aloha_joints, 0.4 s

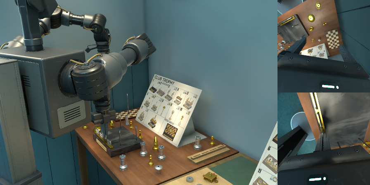R joints 100 -7 -121 119 -57 -6 -35, 345 -14 81, 0 0 -100, 92 -39 0, 2. L joints 124 16 -126 83 -69 35 96, 591 200 311, 0 0 -100, 84 54 0, 110. Torso joints 739. Base. Camera -524 -929 674, 75 60 -30, 61 -79 -4
[2.158, 0.283, -2.192, 1.457, -1.200, 0.604, 1.681, 1.00, 1.751, -0.128, -2.107, 2.078, -0.993, -0.096, -0.617, 0.02, 0.739, 0.000, 0.000, 0.000]

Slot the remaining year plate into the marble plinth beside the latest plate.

[2.158, 0.282, -2.192, 1.457, -1.200, 0.604, 1.681, 1.00, 1.727, -0.133, -2.123, 2.060, -0.989, -0.114, -0.630, 0.00, 0.739, 0.000, 0.000, 0.000]
